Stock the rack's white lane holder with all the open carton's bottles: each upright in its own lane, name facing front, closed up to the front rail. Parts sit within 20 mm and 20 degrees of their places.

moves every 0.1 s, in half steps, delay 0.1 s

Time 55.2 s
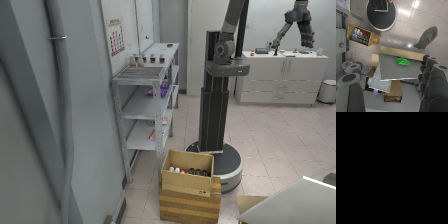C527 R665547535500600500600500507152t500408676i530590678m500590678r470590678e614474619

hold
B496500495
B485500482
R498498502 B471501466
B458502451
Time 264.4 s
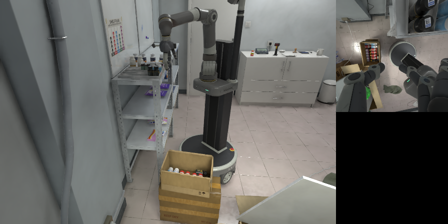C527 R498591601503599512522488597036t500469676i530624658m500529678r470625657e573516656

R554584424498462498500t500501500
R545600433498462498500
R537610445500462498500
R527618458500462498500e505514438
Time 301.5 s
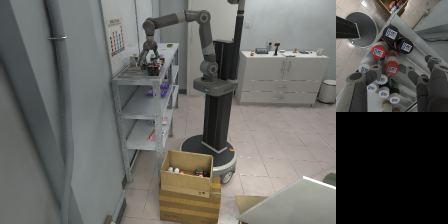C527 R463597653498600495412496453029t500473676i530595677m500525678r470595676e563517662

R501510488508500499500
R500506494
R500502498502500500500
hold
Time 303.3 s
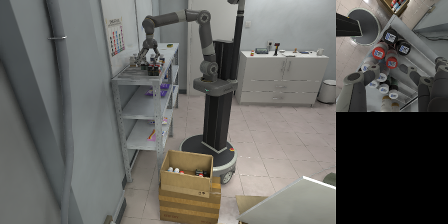C527 R464592650498600501412499452039t500468676i530616664m500530678r470616664e563517661

R548480403504464498500t500505499i500501500m500491498r500501499
R557498384504458498500t500501500i500503498m500498500r500504496
R560502380504456496500t500503500i500499500m500496499r500504496
R560504382502454496500t500502501i500502498m500500501r500505495
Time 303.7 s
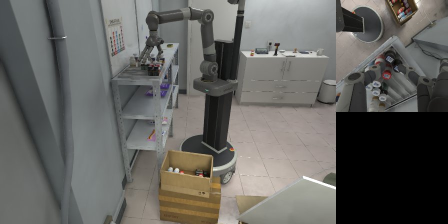C527 R473586631498600503427501432031t500471675i530623659m500525677r470619662e568517661

R560508382502456496500t500501500i500501499m500498500
R560518382502456496500t500504499i500497503m500493498r500503498
R557532384502454496500t500501500i500501499m500499500r500506495
R555550392502454496500t500503499i500499501m500496499r500504496
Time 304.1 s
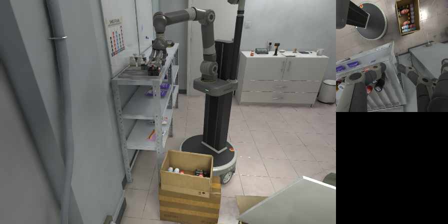C527 R487588605499600506455505411027t500472675i530623658m500523677r470619662e569517657

R552564400500454496500t500502501i500503498m500501502r500504497
R548580407500454496500t500503501m500499501
R541594419500456496500t500503501
R533606432500456496500t500501500m500497500
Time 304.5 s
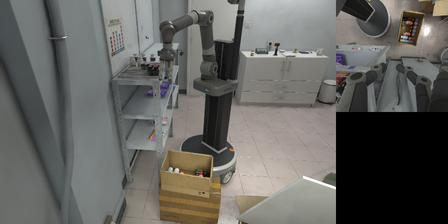C527 R498602583500600508489508401023t500475676i530625657m500521678r470624658e565519649

R524616450500456496500t500504499i500499501m500492498r500496503
R519624461500458496500t500502499i500501499m500498499r500500501
R517628467500458496500t500501500i500502498m500501500r500501499
R514628471500458496500t500501500m500503501
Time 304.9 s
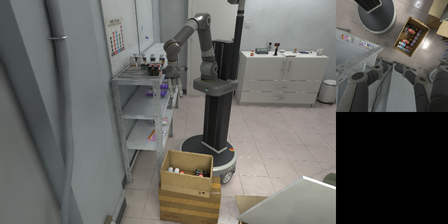C527 R505627570500599510522510403015t500478675i530623659m500516677r470622659e558523638

R514628471500458496500i500503497
R514628471498460494500
R514630471498460494500
R514630473500458496500t500501500i500502498m500498499
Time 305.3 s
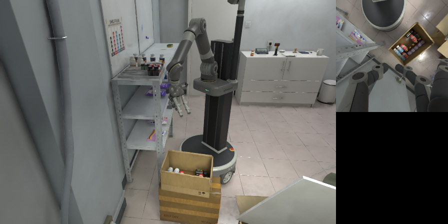C527 R509655563501599512552510415017t500479675i530622659m500519678r470624657e548531626

R514628471500458496500t500504499i500499500m500493498r500496504
R514628471498458494500t500501500i500502498m500498500r500500501
R514630471498458494500t500503499i500502498m500495499r500497503
R512630471498460496500t500499501i500503497m500503502r500502498
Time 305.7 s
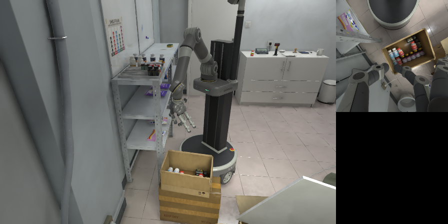C527 R512683557502599515577508436011t500481675i530619662m500515677r470623658e538545611

R514628471500460494500i500503497m500503501
R514628471500458494500
R512630471498458494500i500507494e483602442
R512628473498462494500
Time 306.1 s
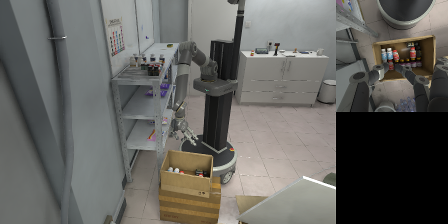C527 R516711550502599517593504464014t500480676i530618663m500517678r470622660e531566598

R510624477498466496500t500501500i500508493
R505614484498476498500i500503497
R501604492498486500500
R498598498498494500500
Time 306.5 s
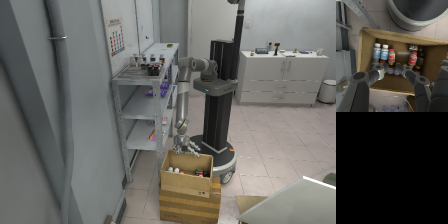C527 R519738545502598518599500488014t500480676i530625657m500518678r470622660e529589588

R496594500
R496592502
R496590502
R498582502
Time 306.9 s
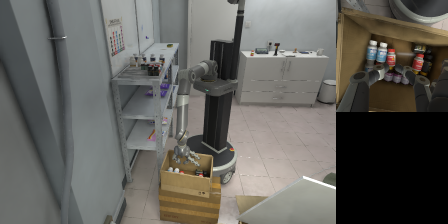C527 R519759544502598518600499490014t500480676i530625657m500518678r470622659e529608584

R498568500
R498546500
R498520502
hold
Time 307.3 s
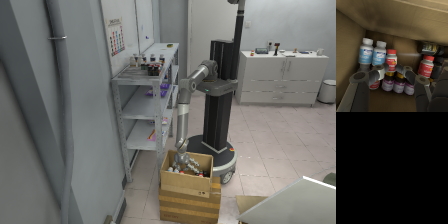C527 R519774544502598518600499490014t500480676i530625657m500518678r470622659e530623584

hold
R500500500
hold
hold
R500522500
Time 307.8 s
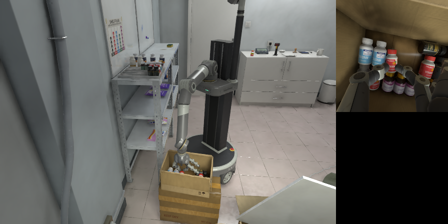C527 R519774544502598517600500490014t500480676i530625657m500518678r470622659e530623584

R500542500
R500544500
R498534500
R500526502
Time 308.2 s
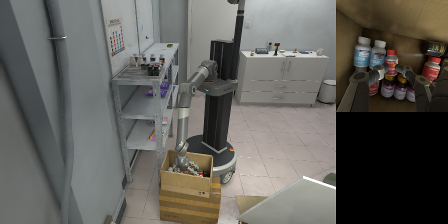C527 R519781544502598518600500490014t500480676i530625657m500518678r470622659e531631585

R500520500
R500510498
R502504500m500499500
R516504499m500498500
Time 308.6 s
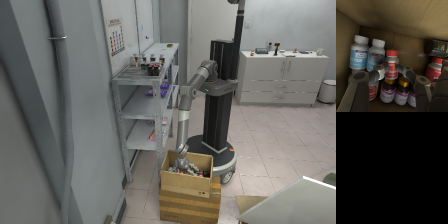C527 R519785544502598518600500490015t500480676i530625657m500519678r470622659e532635586

R532504497
R540504497
R538504499
R522502500
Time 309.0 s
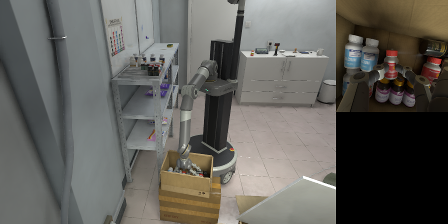C527 R524785544502598517600500490014t500480676i530625657m500518678r470622659e534634584

R510500501t500496500m500503500
R504486500
R502468500t500494500m500504500
R500460500t500495500m500504500
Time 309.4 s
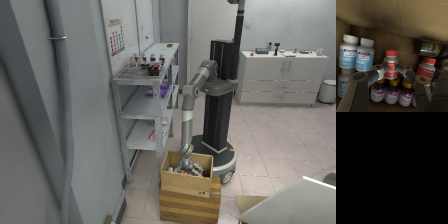C527 R527785543502598517600500490016t500479676i530625657m500519678r470622659e535632583

R498462500t500497500
R500478502t500499500
hold
hold
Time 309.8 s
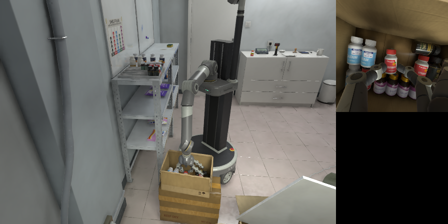C527 R527777543502599517600500490025t500474676i530625657m500523678r470622659e534624582

hold
R500472500t500499500m500502500
R500442500t500496500m500504500
R498414498m500504500
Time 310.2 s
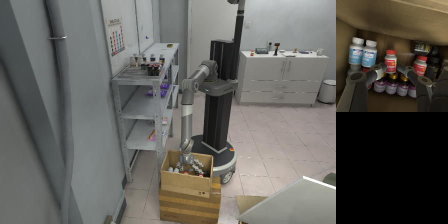C527 R527773543502599517600500490027t500474676i530625657m500524678r470622659e534622582

R500400500m500503500
R500392500500504500500t500496500m500504500
R500398502502510502500
R500430502502528506500
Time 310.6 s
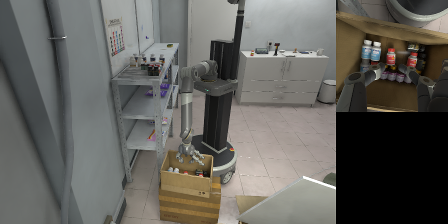C527 R527751544501599516599500488036t500470676i530625657m500529678r470622659e532601583

R502468504499546510500
R504490506499556512500
R502494504499558512500
R502496504497556512500
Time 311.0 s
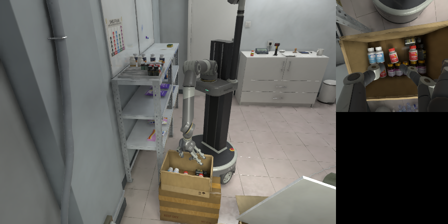C527 R527744544499599515589508454039t500468676i530625657m500530678r470622659e536591583

R502496506497556514500
R502496506497556514500
R502494504495556512500
R502496504495556512500
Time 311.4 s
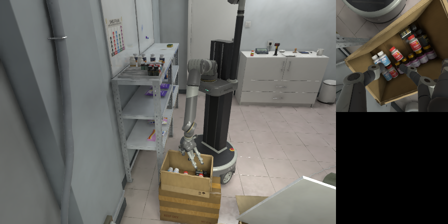C527 R527743545496599513560513421039t500468676i530625657m500530678r470622659e543588580

R500496504493556511500
R502496504493556511500
R502496506493556511500
R502496506493556509500
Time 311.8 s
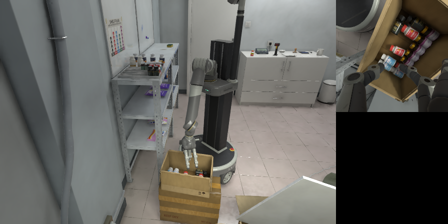C527 R527742546493599511519512403039t500468676i530625657m500530678r470622659e550585578

R502496506493556509500
R502496504491556509500
R502496504491556509500
R500496504491556509500
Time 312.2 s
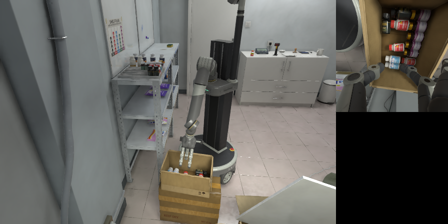C527 R528742547490599509475506403039t500468676i530625657m500530678r470622659e557584576

R502496504491556509500
R502496506491556509500e543502491
R502496506489556509500
R502498506489556509500
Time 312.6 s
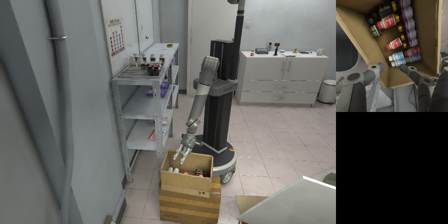C527 R528741548486599507436496423039t500468676i530625657m500530678r470622659e565583575

R500496504489556507500
R502496504487554507500
R502496506487554507500
R502496506487556507500
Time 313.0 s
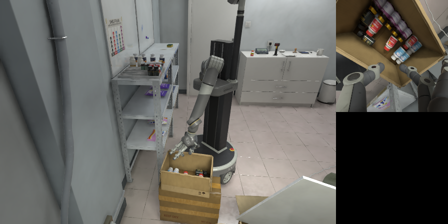C527 R528740549483598504410487458039t500468676i530625657m500530678r470622659e572583574

R502498504487556507500
R502508504487554507500
R502524504488548505500
R500552504492530503500
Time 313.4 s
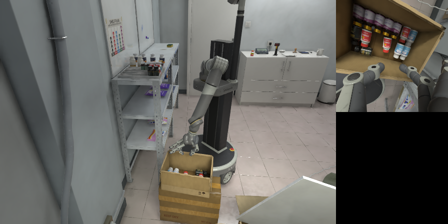C527 R528741550480598503402480500039t500468676i530625657m500530678r470622659e579584573

R500576500496512502500
R500588502
R500588500
R502588500500498500500
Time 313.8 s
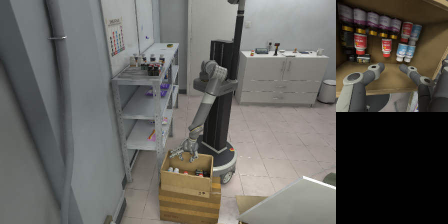C527 R528758550479598503403479511039t500468676i530625657m500530678r470622659e578598570

R500584502
R495572508
R493554513
R495528510
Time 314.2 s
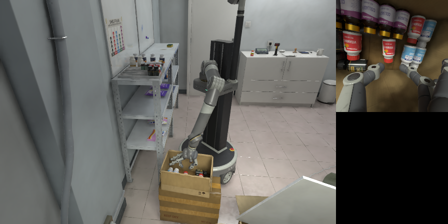C527 R527775552479598503403479510039t500468676i530625657m500530678r470622659e576615569

hold
R500500500
hold
hold
hold
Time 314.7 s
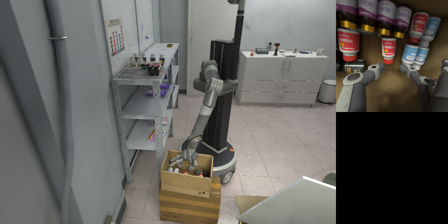C527 R527777552479598502403479510039t500468676i530625657m500530678r470622659e573618569

R500520500
R500542500
R500550500
R500544500
R500534500
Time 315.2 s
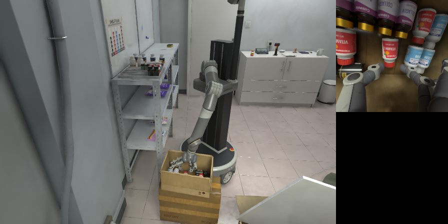C527 R527785552479598503403479510039t500468676i530625657m500530678r470622659e574625570

R500526500
R500520500
R500518500
R500510500
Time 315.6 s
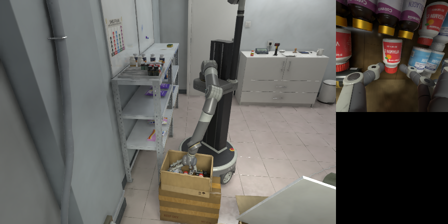C527 R527791552479598503403479510039t500468676i530625657m500530678r470622659e574632571

hold
hold
hold
Rt500504500m500495500
Rt500505500m500494500
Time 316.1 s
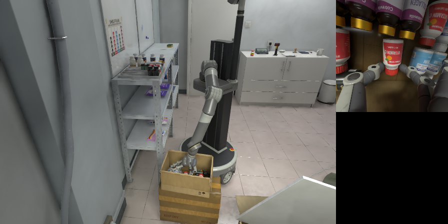C527 R527792552479598502403479510039t500468676i530625657m500530678r470622659e574634572

Rt500505500
Rt500501500m500494500
Rt500502499i500498502m500495498r500501498
Rt500503499i500493506m500494498r500499501
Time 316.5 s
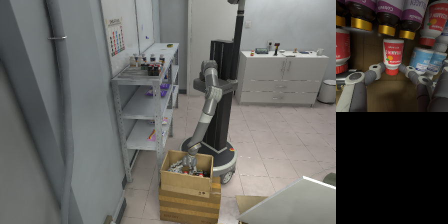C527 R527792552479598502403479510032t500471676i530625657m500526679r470622659e574633571

R500496500t500505499m500494498r500497502
R500476498502502496500i500493506r500498502
R498454494507502493500i500494505
R497442488515502485500r500496503
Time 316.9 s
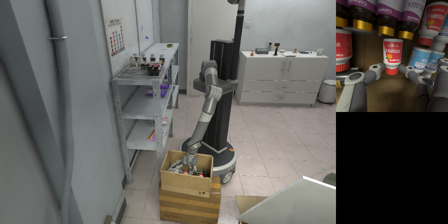C527 R527790552480598503403480510031t500471676i530618663m500525678r470619662e573631571

R495440484522502478500i500498501r500497502
R494428475522502478500
R492416473520502480500r500497502
R494404471511502485500i500497502r500496503
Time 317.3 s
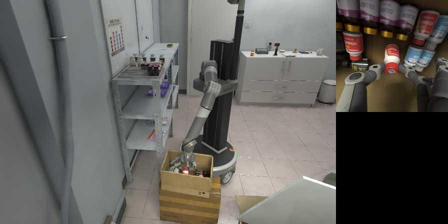C527 R527774548495598517401494510030t500471676i530614666m500525678r470615665e571624570

R494398477503502490500
R497392488492500495500
R500390498484500499500e501376510
R502388504480500500500
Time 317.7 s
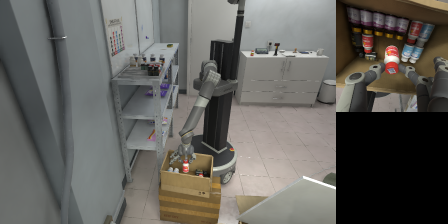C527 R526752544501599515401499511030t500471676i530611667m500525678r470612667e568606570

R500394504482500503500
R498414502486500501500
R500436502488500499500
R500466502
